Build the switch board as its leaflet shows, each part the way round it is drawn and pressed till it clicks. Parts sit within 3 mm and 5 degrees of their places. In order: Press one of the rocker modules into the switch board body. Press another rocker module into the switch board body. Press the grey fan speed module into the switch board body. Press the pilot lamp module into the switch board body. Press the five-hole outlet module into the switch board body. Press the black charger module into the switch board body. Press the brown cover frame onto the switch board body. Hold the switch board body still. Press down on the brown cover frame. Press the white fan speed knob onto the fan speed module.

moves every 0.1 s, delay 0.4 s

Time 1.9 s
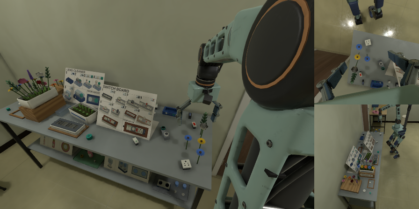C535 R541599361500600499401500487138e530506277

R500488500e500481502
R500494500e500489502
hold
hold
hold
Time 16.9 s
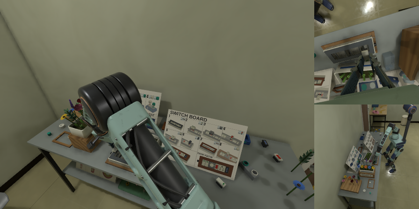C535 R440661379509596526405500532021e476537308

hold
R500500500
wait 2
R502504502500501500500
R503509505
R502510504
R501509501
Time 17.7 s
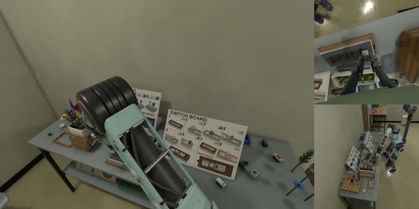C535 R439664378508596526405500532021e475538308

R500507499
R500507500
R500508500
R500508499
R500505500
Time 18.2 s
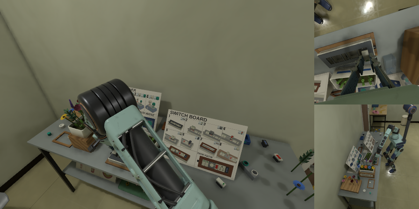C535 R440668380509596526406500533021e474541310

hold
hold
R500505500
R500508500
R500511500
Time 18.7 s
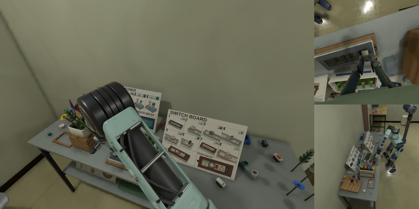C535 R440671380509596526406499533021e473543311

R500510500
R500511500
R500513500
R500512500
hold
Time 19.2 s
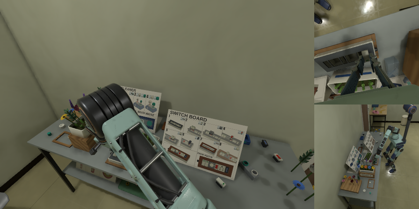C535 R439673380509596526406500533021e472544312

R500505500
R500502500
R500499500
R500496500
hold
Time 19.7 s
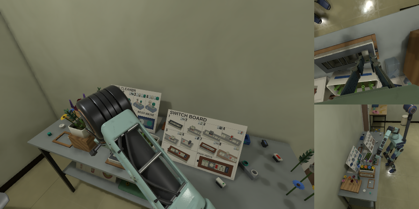C535 R439674380509596526406500533021e471545312

hold
R500499499
hold
hold
R500499500
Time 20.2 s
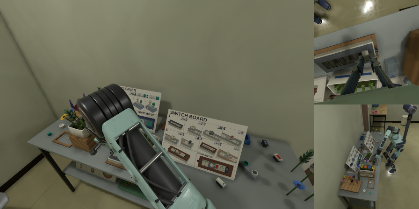C535 R440673380508596526406499533021e472544311

hold
hold
R500502500
R500504500500500499517
hold
hold
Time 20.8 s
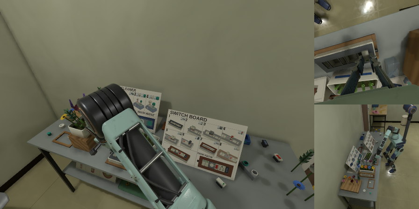C535 R440673380508596526406499533021e472544311

hold
hold
hold
R501489499
R504478498
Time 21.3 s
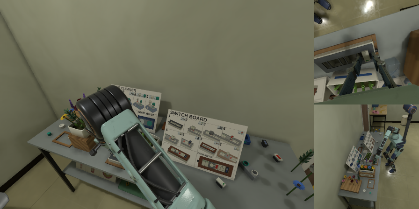C535 R440674380509596526406500533038e471545311

R517476495499503501500
R531481492498505501527
R542486489497506501500
R547490486497507501500
R550494486497507501500
R551496486497507501500
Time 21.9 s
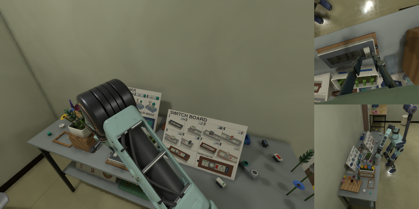C535 R443667379509596526406500535038e475539309

R551497486496507500500
R550497486497507500500
R550498486497507501500
R551499486497507501500
R550499487497506501500
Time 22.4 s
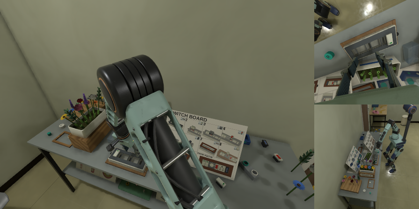C535 R468662371509598520411499546065e489526306

R549499486497506501500
R550500486497507501500
R551500486497507501500
R550500486498507501500
R551500486498507501500
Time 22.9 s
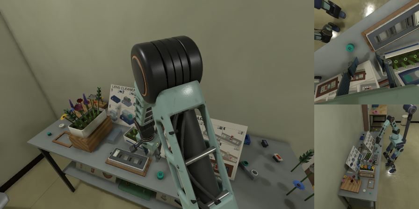C535 R496661363509599514418499557065e504519305

R551501486498507501500
R551501486498507501500
R551501486497507502500
R551502486497507502500
R552502486498507501500
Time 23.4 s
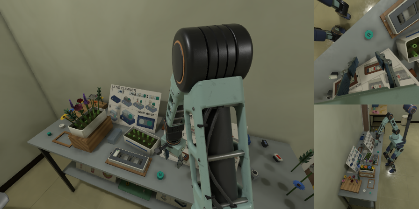C535 R523660355507599509426499567065e519515304

R550503485498507501500
R550503485498507501500
R550504486498506502500
R546505488499506502500
R541507488499506501500
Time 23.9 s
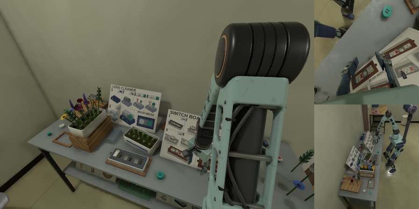C535 R551661347504600504435499576065e535514303

R529509492499504500500
R517509495499503500500e515507504
R508506499
hold
hold
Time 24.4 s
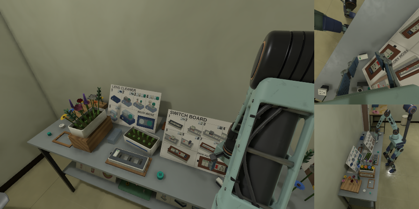C535 R576664340499600501445499584065e551517303

hold
hold
hold
hold
R499507499
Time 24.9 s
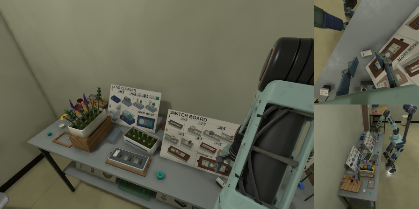C535 R581667338499600500447499585065e555519304

R497514498499499500500
R497518498
R499518500
R500517500
R500514500
hold
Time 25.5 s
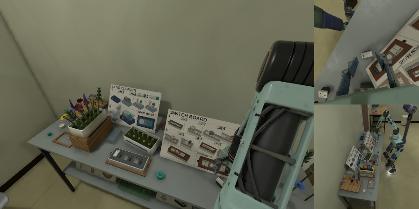C535 R580670338499600499446500584065e556521306

R500502500
hold
R500500500500500500460
R500500500500500500460
R500500500500500500460
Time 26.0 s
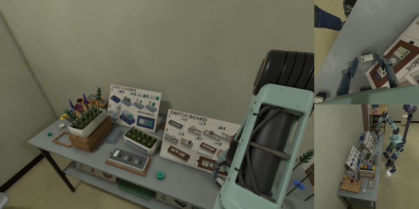C535 R580677338499600499446500584065e560525311

R500500500500500500460
R500500500500500500460
R500500500500500500490
R500500500500500500490
R500500500500500500490
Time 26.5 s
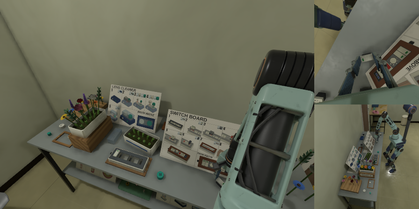C535 R580677338499600499446500584044e560526311

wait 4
R499490500500499500500
R495481501500496500500
R484480504500490500500
R472483508500485500500
R464486511500482499500
R461489511500481500500
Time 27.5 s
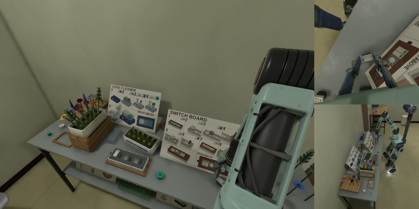C535 R580674338500600499445500584044e559524310

R460492511500481500500
R459494512500481500500
R458494512500481500500
R459495511499481501500
R459496512500481501500
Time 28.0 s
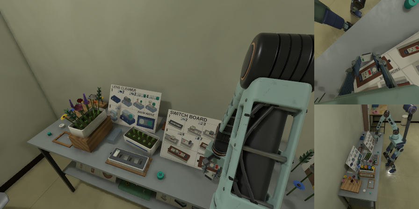C535 R563666343500600500422500563044e548518306

R458496512500481501500
R459496512500481500500
R458496513500481500500
R458497512500481501500
R458498512500481501500
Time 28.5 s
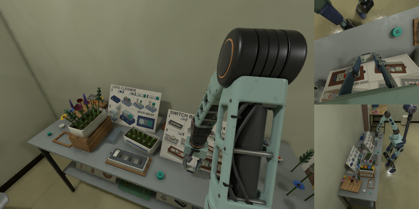C535 R540664349501600499405501531044e537516307

R459498511500481500500
R459498512501481500500
R458497512501480501500
R459498512500481501500
R459498512500481500500
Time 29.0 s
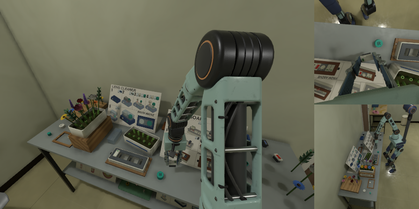C535 R518662356501600499400501495044e529517309

R458499512500481500500
R458498512501481501500
R459499512501481501500e491511512
R459499512501481501500
R459499512500481500500
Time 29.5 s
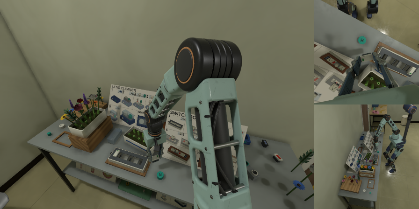C535 R495661363501600500409501459044e521521314

R459499511500481500500
R459501511500481501500
R459501512501481501500
R460502512501481500500
R463504511501483500500
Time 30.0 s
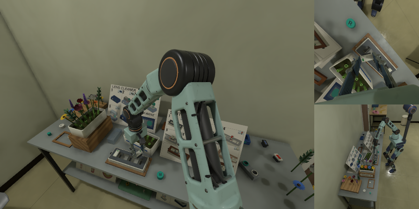C535 R472660370501600500429500429044e514528321

R466505510500484501500
R475506507500487501500
R485508504501492501500
R493505502501496501500
R498501501
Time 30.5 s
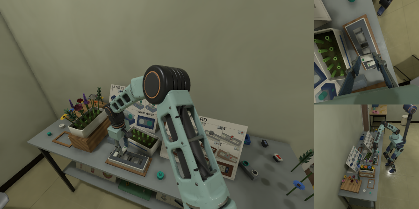C535 R451662376500600500458500409044e505538328

hold
hold
hold
hold
hold
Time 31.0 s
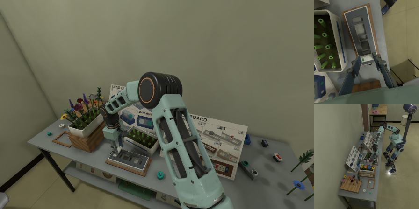C535 R445664378499600500469500405044e501543331

R501505499500500499500
R501509497
R500510498
R500508499
R500507500
R500507500
R500507500
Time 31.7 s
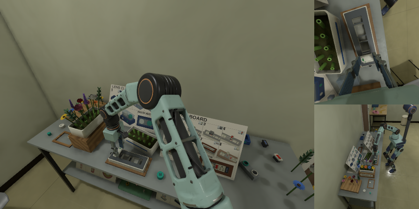C535 R445666377500600500468500405044e500544331

R500508500
hold
hold
R500500499
R500494499
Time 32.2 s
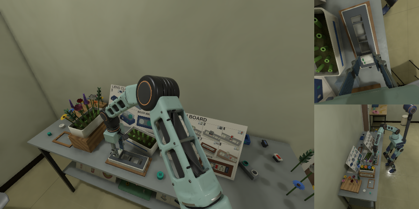C535 R445669378500600500468500405044e499546333

R500492500
R500493500
R500496500
hold
hold
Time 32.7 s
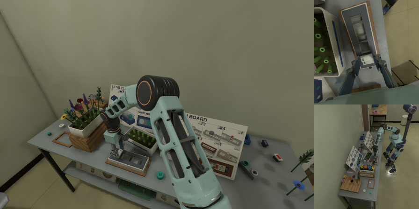C535 R445669377500600501468501405044e499546332

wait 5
R500501500
R500503500
R500504500
hold
R500501500
hold
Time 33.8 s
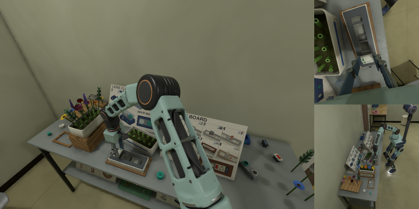C535 R445668377500600500468500405044e500545332

R501501500
R501501500
hold
R500501501
hold
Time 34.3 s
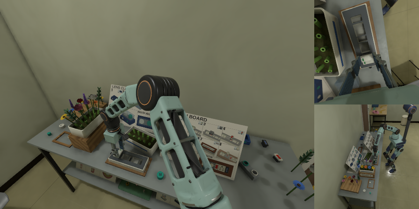C535 R445669377500600500468500405044e499546332

R499501500
R499501499
R500503499
R500504500
R500503500
